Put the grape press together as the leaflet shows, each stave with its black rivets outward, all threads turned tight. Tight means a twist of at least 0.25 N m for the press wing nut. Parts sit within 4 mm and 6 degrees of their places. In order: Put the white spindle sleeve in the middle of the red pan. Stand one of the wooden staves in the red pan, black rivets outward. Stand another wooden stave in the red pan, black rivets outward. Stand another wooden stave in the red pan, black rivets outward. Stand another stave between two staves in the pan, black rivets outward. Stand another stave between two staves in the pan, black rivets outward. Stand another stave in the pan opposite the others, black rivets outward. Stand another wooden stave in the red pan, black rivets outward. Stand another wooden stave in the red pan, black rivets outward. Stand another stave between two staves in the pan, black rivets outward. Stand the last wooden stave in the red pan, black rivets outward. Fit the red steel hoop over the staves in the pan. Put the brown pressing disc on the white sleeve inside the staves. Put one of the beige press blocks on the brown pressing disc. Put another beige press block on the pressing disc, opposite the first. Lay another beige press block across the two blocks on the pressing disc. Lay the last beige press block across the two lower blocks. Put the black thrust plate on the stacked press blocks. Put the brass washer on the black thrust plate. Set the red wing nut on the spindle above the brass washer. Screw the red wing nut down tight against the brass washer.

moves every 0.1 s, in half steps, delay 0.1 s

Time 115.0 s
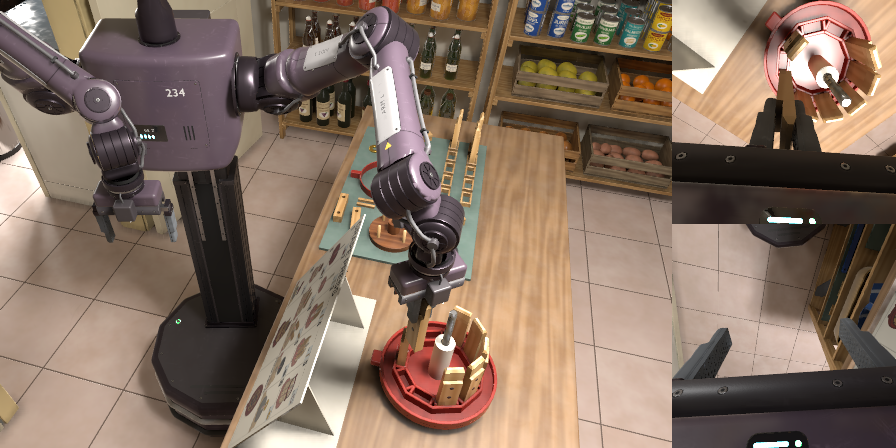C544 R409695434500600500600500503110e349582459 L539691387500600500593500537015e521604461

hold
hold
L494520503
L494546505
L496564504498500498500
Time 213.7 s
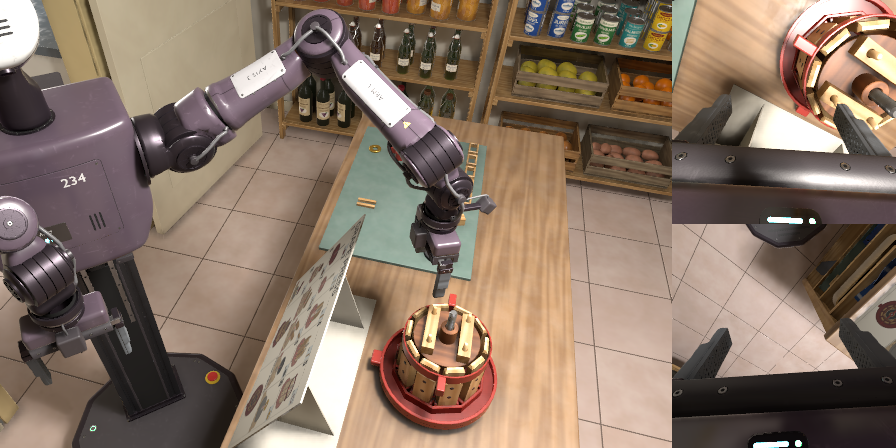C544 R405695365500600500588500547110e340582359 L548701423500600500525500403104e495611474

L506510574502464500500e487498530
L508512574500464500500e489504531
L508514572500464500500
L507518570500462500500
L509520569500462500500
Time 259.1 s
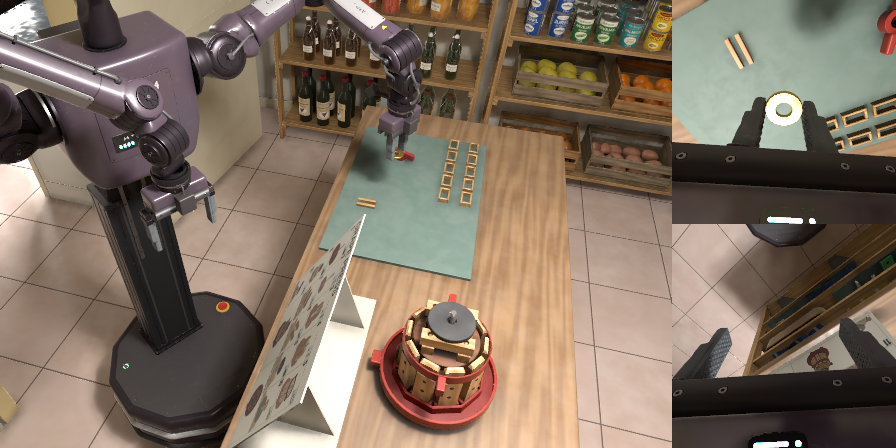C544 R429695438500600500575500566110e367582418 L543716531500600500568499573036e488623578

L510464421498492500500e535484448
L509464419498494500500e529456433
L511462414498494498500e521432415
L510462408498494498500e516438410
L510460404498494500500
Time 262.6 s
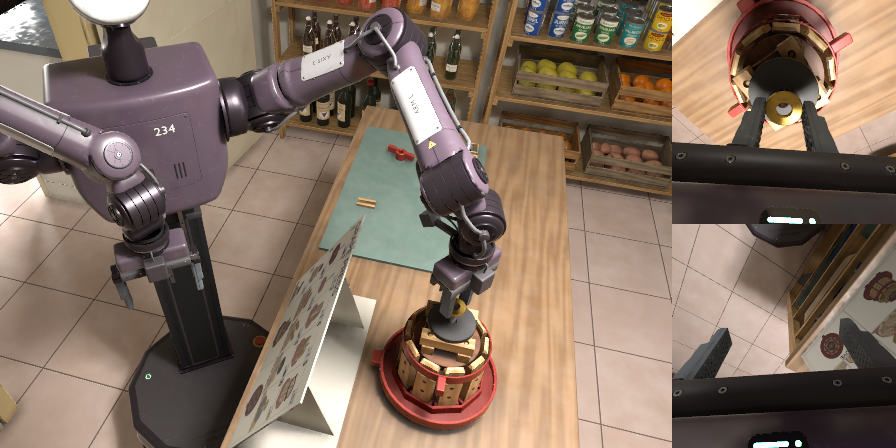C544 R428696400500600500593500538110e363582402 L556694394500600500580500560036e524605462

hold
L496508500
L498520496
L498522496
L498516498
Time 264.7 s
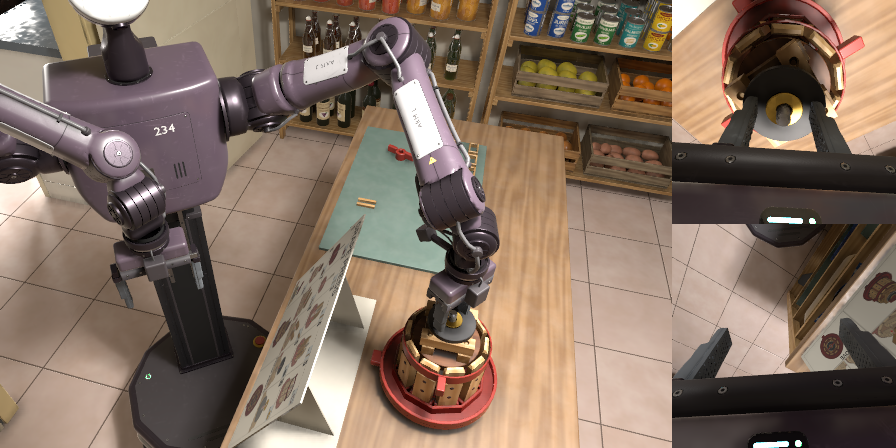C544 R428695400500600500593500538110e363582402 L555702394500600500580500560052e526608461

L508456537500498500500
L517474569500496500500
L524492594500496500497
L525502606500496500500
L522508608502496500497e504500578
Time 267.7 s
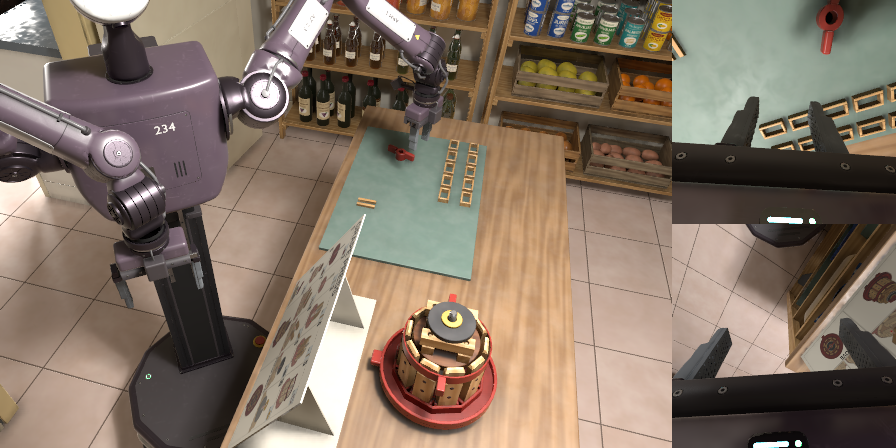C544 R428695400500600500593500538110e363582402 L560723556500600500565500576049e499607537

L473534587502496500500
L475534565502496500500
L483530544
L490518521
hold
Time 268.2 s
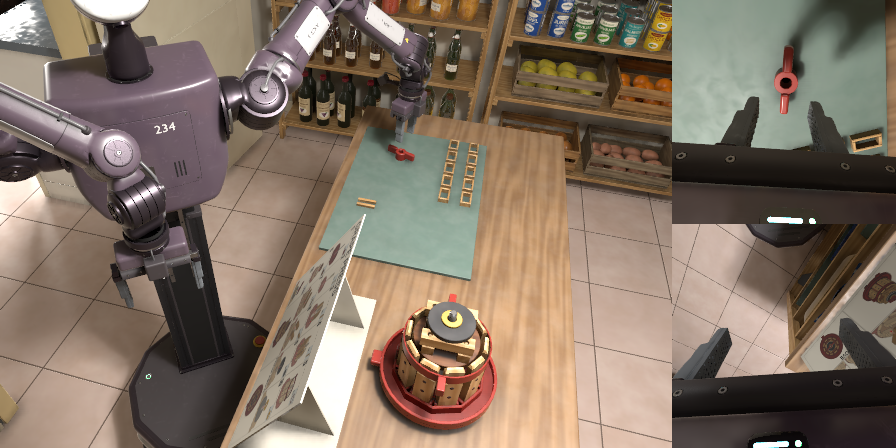C544 R428695400500600500593500538110e363582402 L554732577500600500562501578049e500616542

hold
hold
hold
hold
L498516502
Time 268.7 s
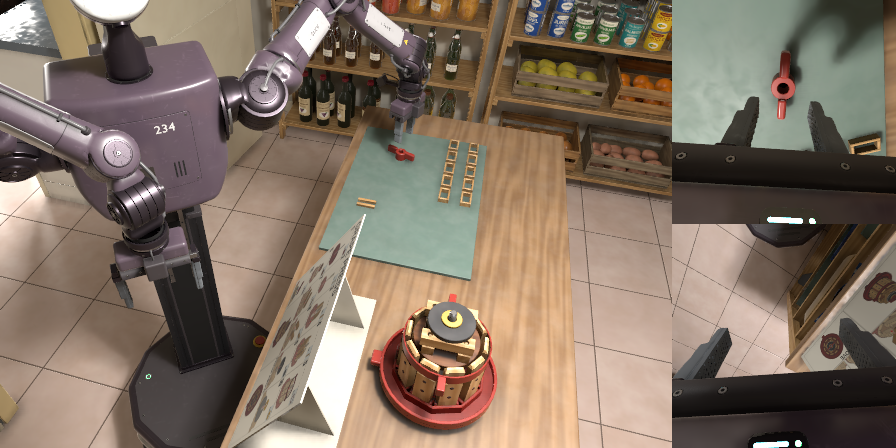C544 R428695400500600500593500538110e363582402 L553733577500600500562500578049e500617542

L496532500500498498500
L498542500
L498546500
L498546500
L496542500500500500500
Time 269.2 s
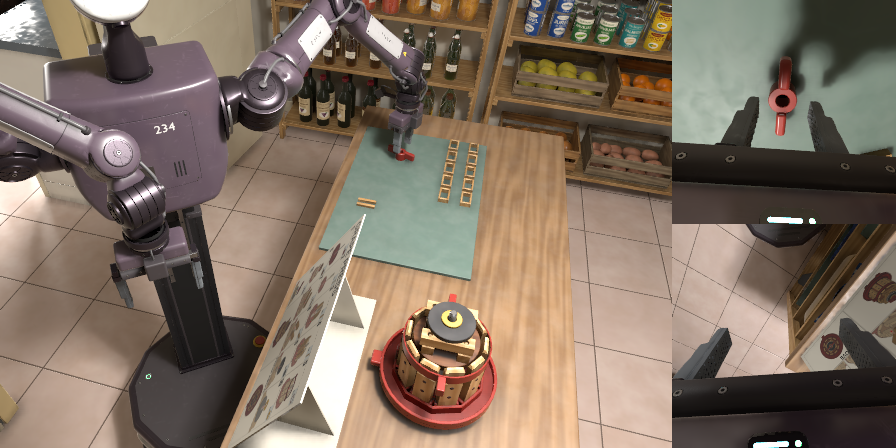C544 R428695400500600500593500538110e363582402 L553743577500600500561500579049e501623544

L498532500
L498522500
L498510500
L496502500
hold
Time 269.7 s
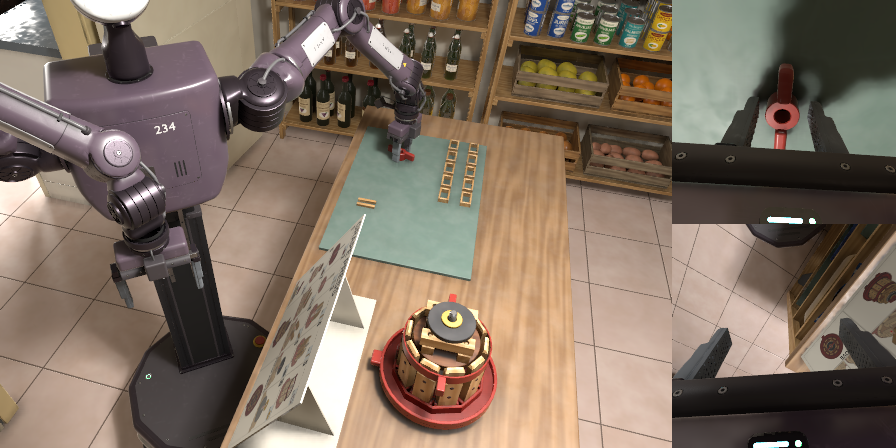C544 R428695400500600500593500538110e363582402 L553750577500600500561500579049e503629545

L498498500500500500460
L498498500500500500460
L498498500500500500460
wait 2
L496500500500500500466
hold
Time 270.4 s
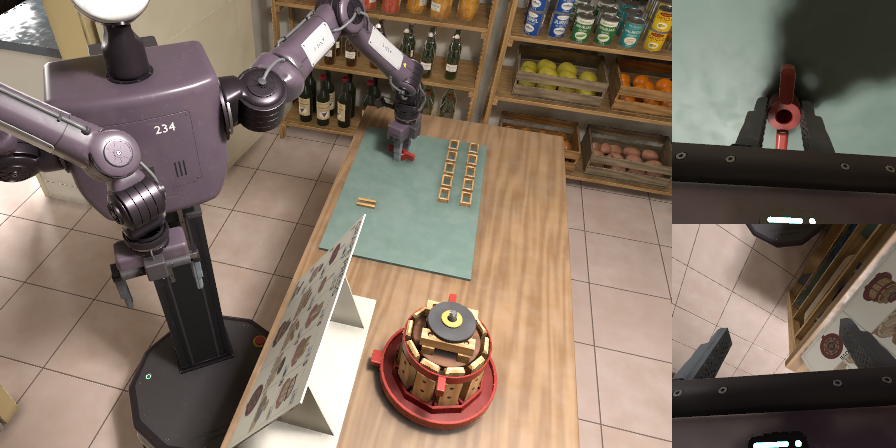C544 R428695400500600500593500538110e363582402 L553750577500600500561500579031e504629545

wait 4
L498476500
L498454498
L500444480500504500500
L505442453500508498500
L509444431500510500500
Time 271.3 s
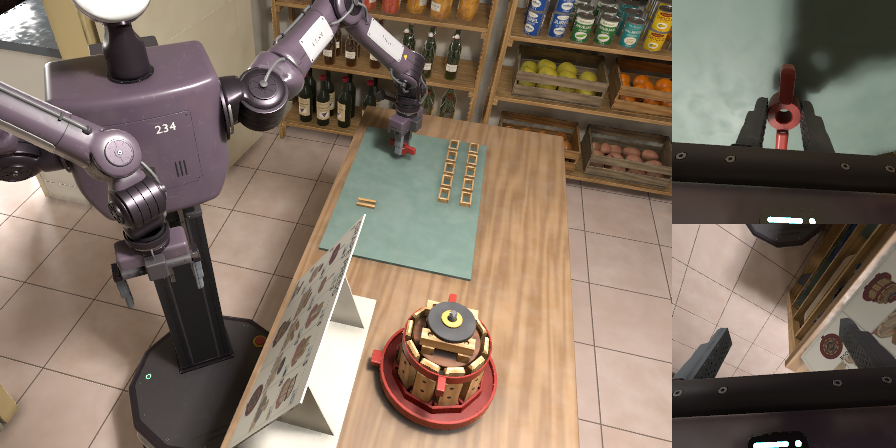C544 R428695401500600500593500538110e363582402 L553743575500600500562500578031e502622544

L511446412498512500500
L514450404498512500500
L514454404500512500500
L514456404500512500500
L514456402498512500500
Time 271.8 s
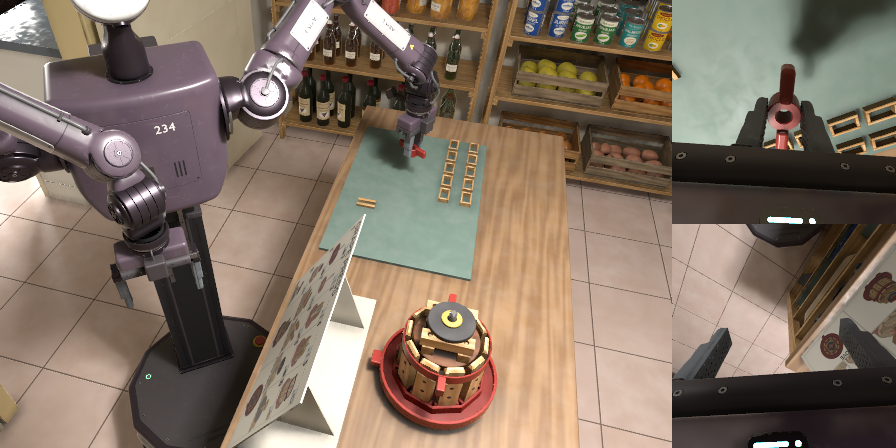C544 R428695400500600500593500538110e363582402 L558728549500600501571499570031e499607537

L514456402498512500500
L514458402500512500500
L514458402500512500500
L513458400498512500500
L511460400498512500500
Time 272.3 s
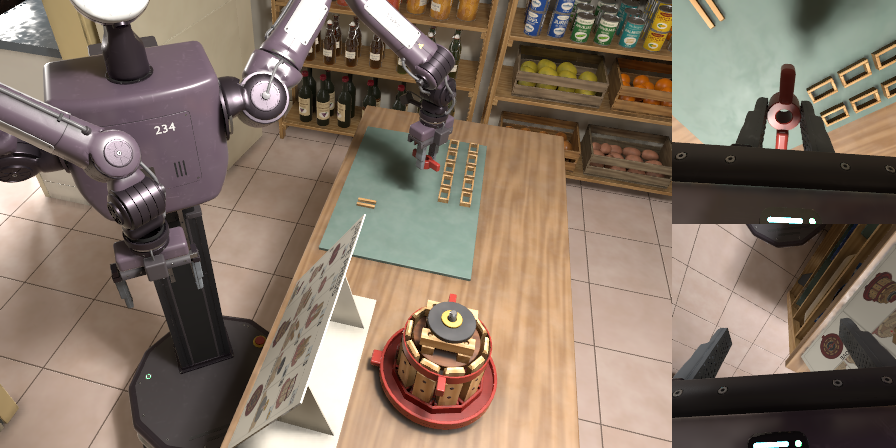C544 R428695400500600500593500538110e363582402 L562717524500600501578499562031e500602533

L514460402500512500500
L514460402500514500500
L513460400498514500500
L513462400498512500500
L513462400500512500500e538498458
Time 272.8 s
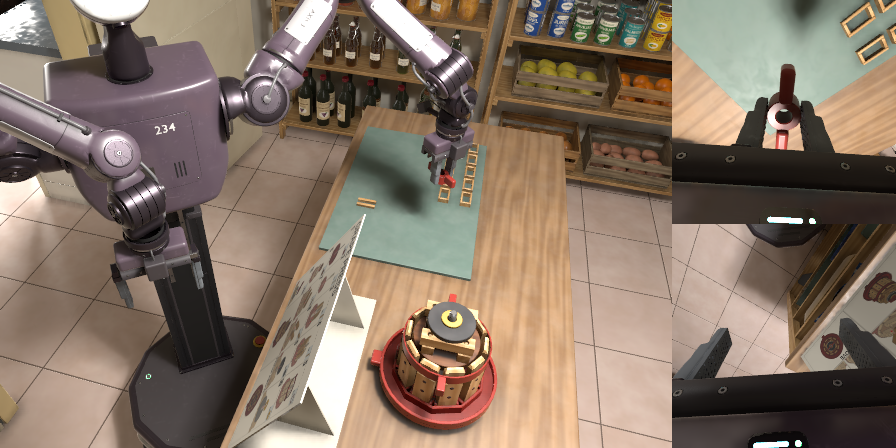C544 R428695400500600500593500538110e363582402 L566707496500600500585500552031e506600526

L513462400500512500500e537496452
L512462402500512500500
L512462404498512500500
L512464410498512500500
L510470426500510498500
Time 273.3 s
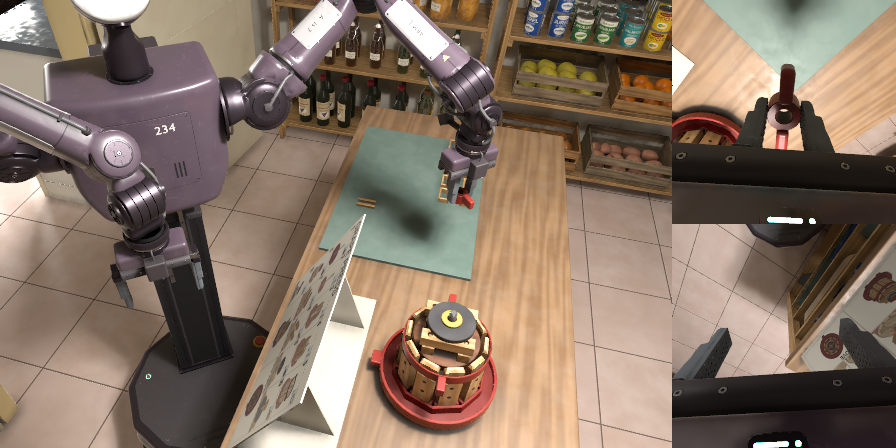C544 R428695400500600500593500538110e362582402 L571697468500600500591500542031e516600514

L506478447500506498500
L501486474
L497494494
L496496502
L496496502
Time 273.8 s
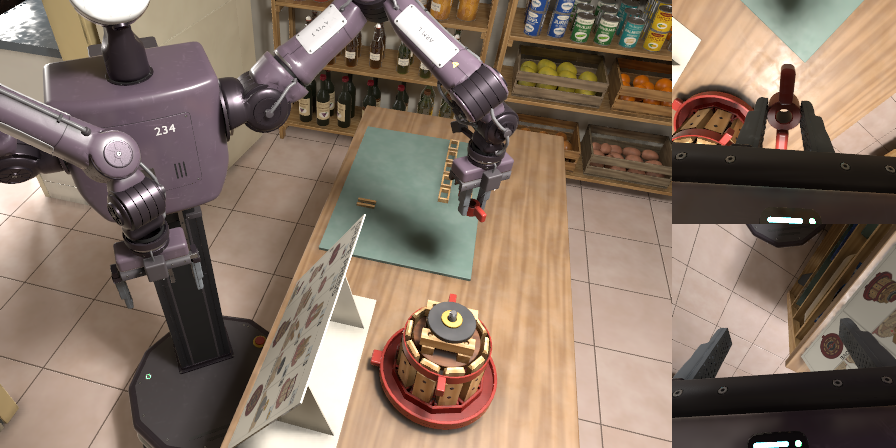C544 R428695400500600500593500538110e362582402 L573693455500600500593500537031e520600506

B501499499
B507495489
B518488472
B529480455
B535475446
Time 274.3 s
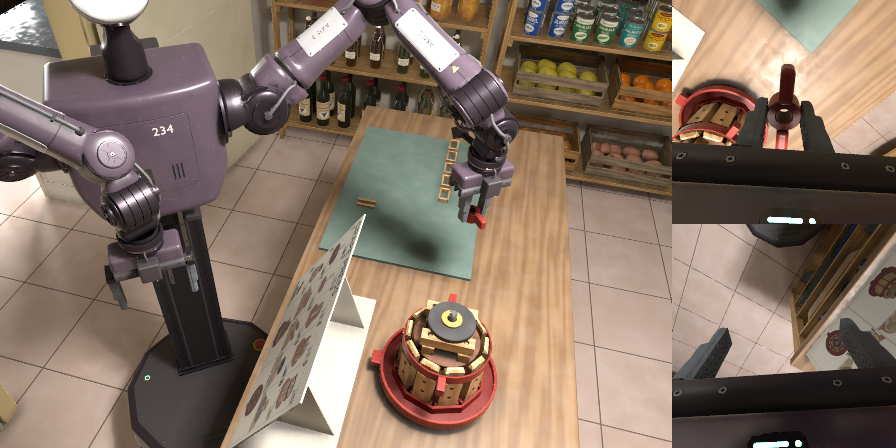C544 R423695395499600499595501532110e354582397 L571693442500600499595500532031e519600489

B536474444
B532478451
B522485466
B509494485
hold
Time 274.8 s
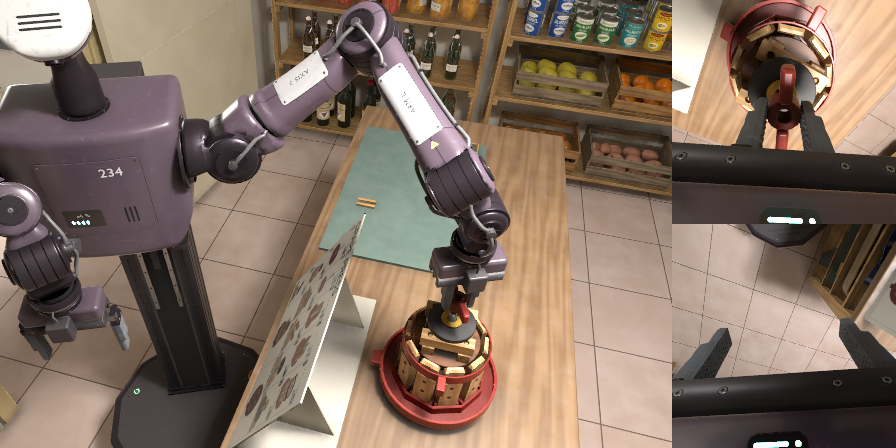C544 R401696371500600501599500516110e339582389 L555692392501600501599499515031e515600456

hold
hold
hold
hold
hold
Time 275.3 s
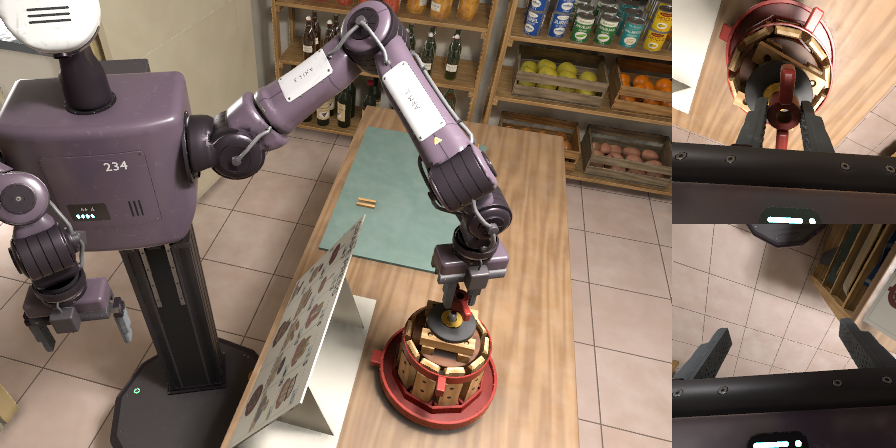C544 R403695374499600500599501516110e339582389 L557693395500600500599500515031e516600455

hold
hold
hold
L496508502
L494516499
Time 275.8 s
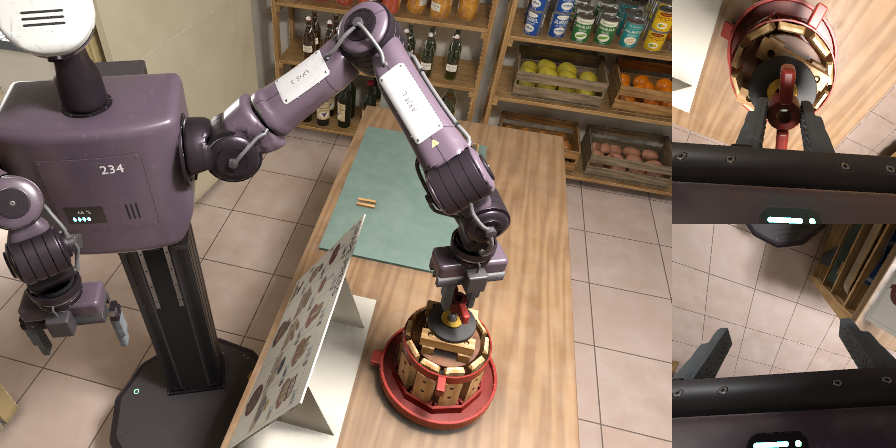C544 R402695373500600500599500516110e339582389 L556692394500600500599500515031e515600455

L496516500
L496512502
L496510504
L498508504
hold
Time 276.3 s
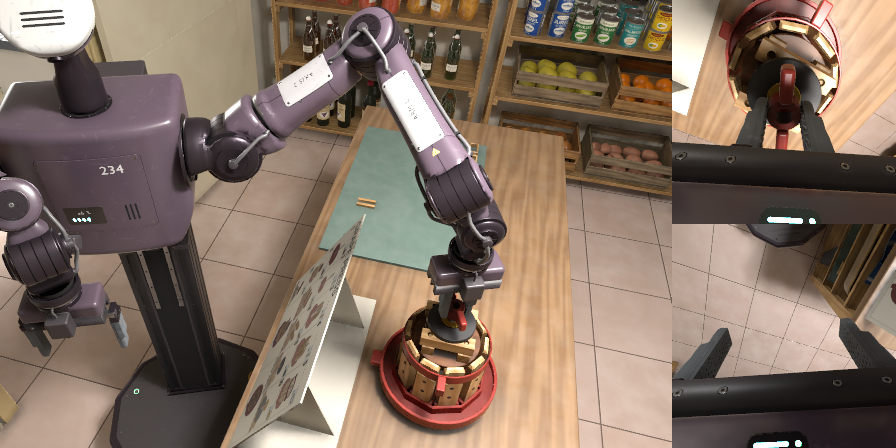C544 R402695373500600500599500515110e339582389 L556697393500600500599500515031e517603455

hold
hold
L499502506500546500500
L501502506500592500500
L501502506502606500500e481472476
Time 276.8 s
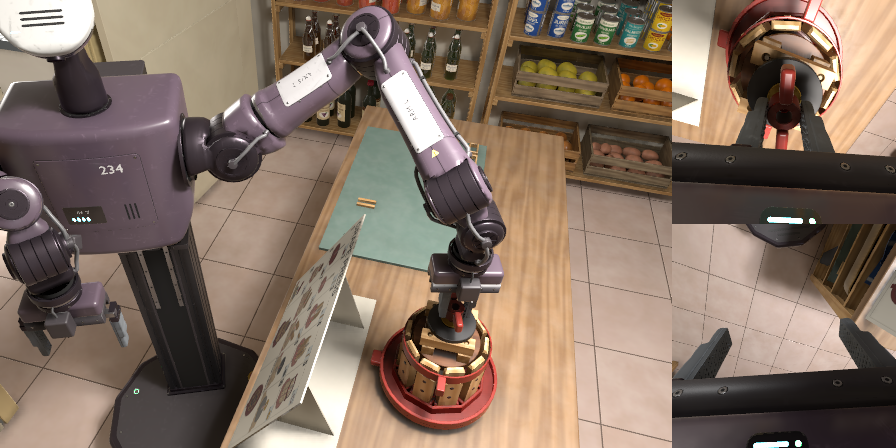C544 R402695373500600500599500515110e339582389 L556697393500600499600500491031e517602455

L501502506502606498500
L501502506502606498500
L501502506502608498500e488486481
L501502506500608498500e497496490
L501502506500606498500e501500494
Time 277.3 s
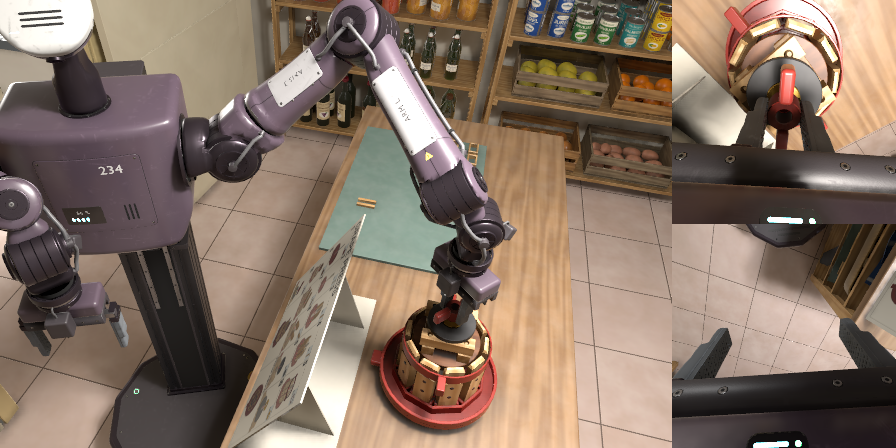C544 R402695373500600500599500516110e339582389 L556698393500600500544500410031e512595450

L501502506500606498500e501500494
L501502506500608498500e501502494
L500502504500608498500e501502494
L500504504500598498540e504502496
L500504504500562498540
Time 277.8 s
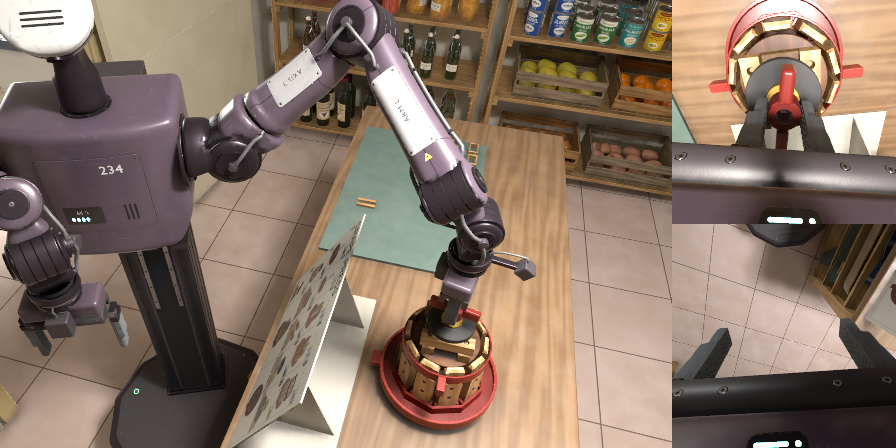C544 R402695373500600500599500516110e339582389 L556698393500600500448500415031e511595449

L500504504500522500540
L500504504500504500540
L500504504500500498540
L498500502500500500540
L496496502500500500540
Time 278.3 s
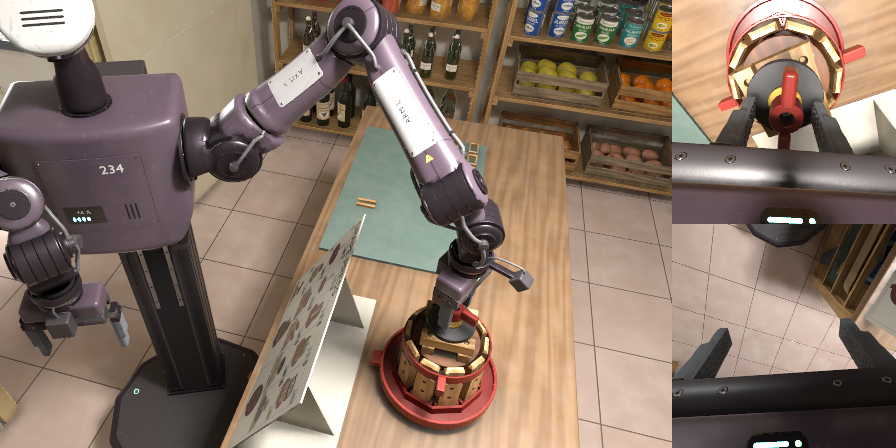C544 R402695373500600500599500516110e339582389 L556699394500600500433500426063e512595449

L496496502500500498530
hold
hold
hold
hold
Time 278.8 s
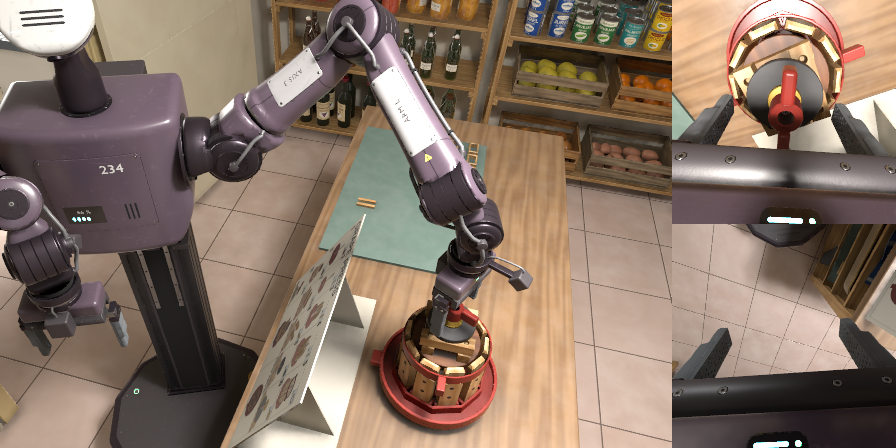C544 R402695373500600500599500515110e339582389 L556698394501600500433501426100e511594449

hold
hold
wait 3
L496496500
hold
hold
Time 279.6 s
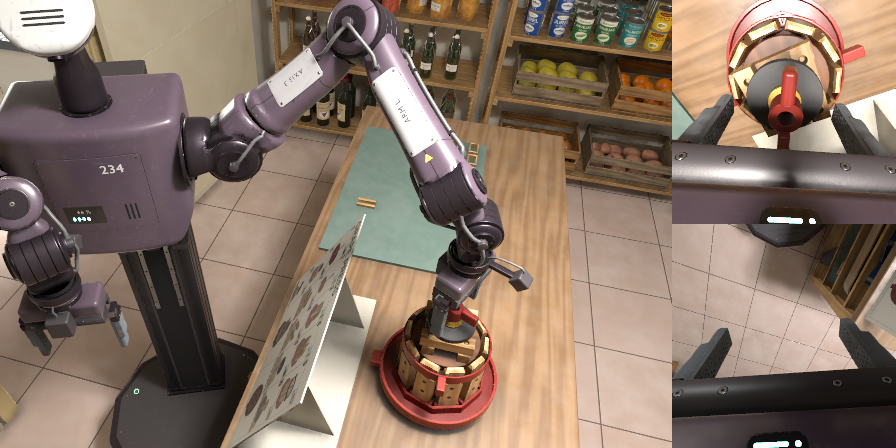C544 R402695373500600500599500516110e339582389 L556698394500600500433501426100e511594449

hold
L506494479498486500500
L513488454498474500500
L510492441500470500500
L503498435500470500500
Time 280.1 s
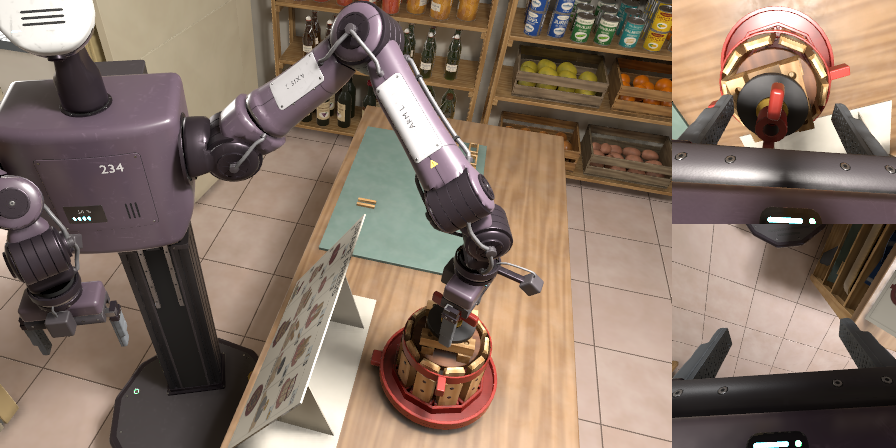C544 R402695373500600500599500516110e339582389 L558697387500600500443500418100e513596446

L489498435500470500500
L474498440500470500500
L455496459500470500500
L444496484500470500500
L447496514498470498500
